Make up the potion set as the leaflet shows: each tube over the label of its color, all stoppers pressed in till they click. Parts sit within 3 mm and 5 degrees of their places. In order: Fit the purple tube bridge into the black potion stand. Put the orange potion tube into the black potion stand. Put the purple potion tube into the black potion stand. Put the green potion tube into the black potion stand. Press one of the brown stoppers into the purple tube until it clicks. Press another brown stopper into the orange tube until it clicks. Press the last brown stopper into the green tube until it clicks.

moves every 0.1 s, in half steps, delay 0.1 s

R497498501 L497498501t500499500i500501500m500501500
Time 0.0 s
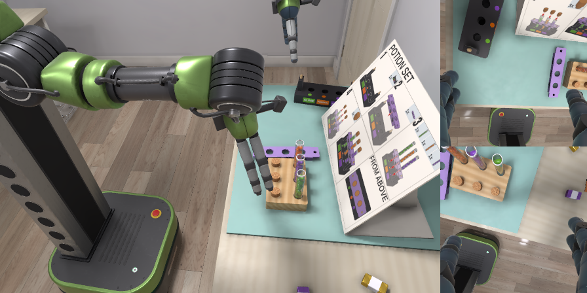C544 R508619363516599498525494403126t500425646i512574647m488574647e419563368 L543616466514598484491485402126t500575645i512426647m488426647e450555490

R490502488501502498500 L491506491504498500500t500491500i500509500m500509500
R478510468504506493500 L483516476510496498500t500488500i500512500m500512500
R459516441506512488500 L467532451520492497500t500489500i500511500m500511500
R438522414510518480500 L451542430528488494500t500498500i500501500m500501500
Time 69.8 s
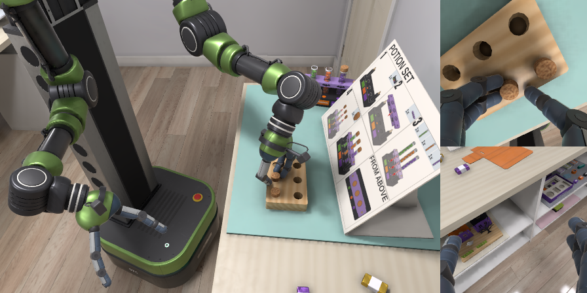C544 R446653333560562449435500424126t500425646i512574647m488574647e393619434 L524662388500600500428500431027t500522645i512479647m488479646e481601466

Li500505500m500504501
Lt500495500i500506500m500504500
Lt500494500i500507500m500506500
Lt500494500i500506500m500503500
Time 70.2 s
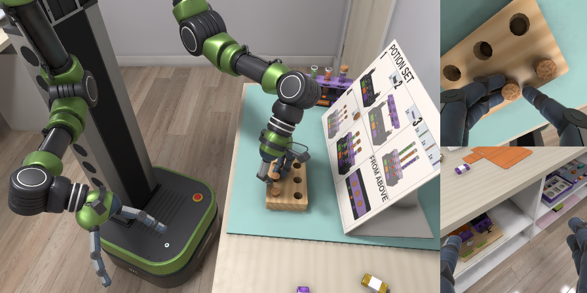C544 R446653333560562449435500424126t500425646i512574647m488574647e393619434 L524662388500600500428500431020t500519646i512482647m488482647e481601467

Lt500494500i500501500m500501500
Lt500496498i500505498m500504498
Lt500490495i500511496m500511496
Lt500483491i500517493m500516493
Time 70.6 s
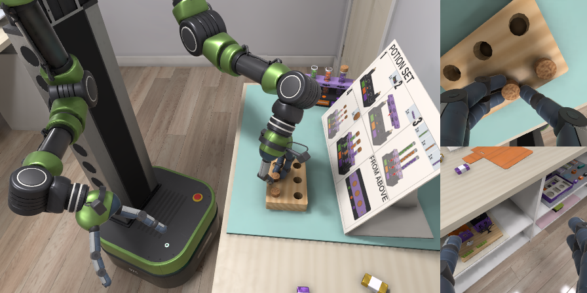C544 R446653333560562449435500424126t500425646i512574647m488574647e393619434 L524662388500600500428500431015t500515646i512483647m488483647e481601467

Lt500483491i500517493m500517493
Lm500516494
Lt500484493
hold
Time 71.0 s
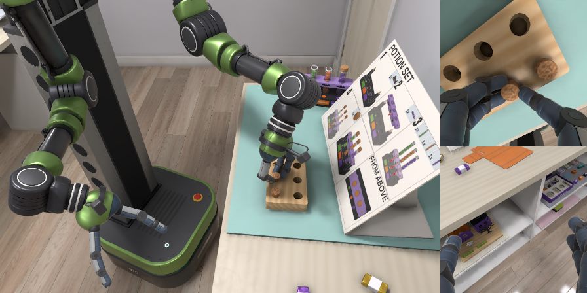C544 R446653333560562449435500424126t500425646i512574647m488574647e393619434 L524662388500600500428500431012t500513644i512484647m488484646e481601467

Lt500485494
hold
hold
L500476504
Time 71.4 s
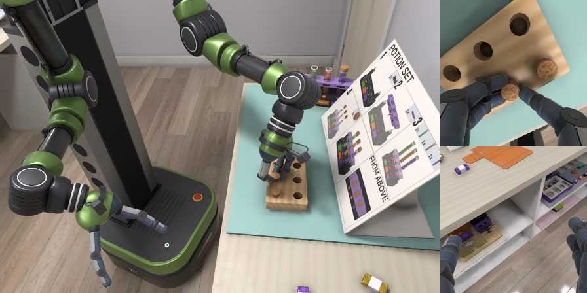C544 R446653333560562449435500424126t500425646i512574647m488574647e393619434 L524662388500600500428500431012t500514644i512484646m488484646e481601467

L503452511499496502500
L521436538500486500500
L539438569500472500500
L556448601500462500500
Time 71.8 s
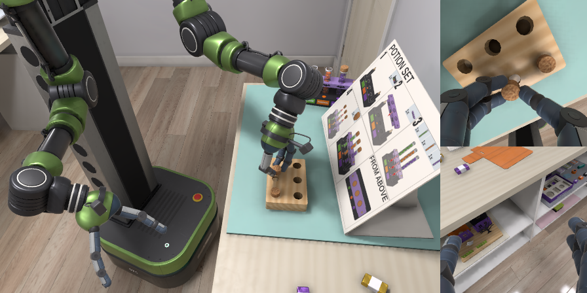C544 R446653333560562449435500424126t500425646i512574647m488574647e393619434 L525655391500600500431500428012t500514644i512484646m488485646e481602468

L566458617500454500500
L570466626500452500500
L570470626500450500500
L570470626502450501500
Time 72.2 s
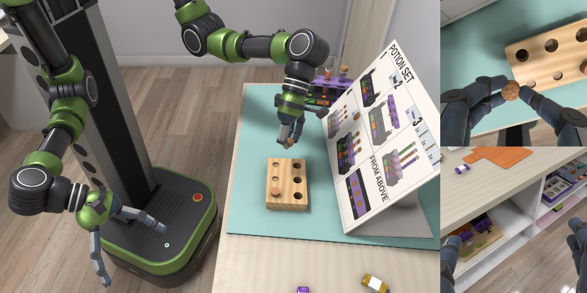C544 R446653333560562449435500424126t500425646i512574647m488574647e393619434 L536649409500600500451500413012t500514644i512484646m488485646e480607479

L570470626502450501500
L572470627502450501500
L572470627500450500500
L572470627501450498500
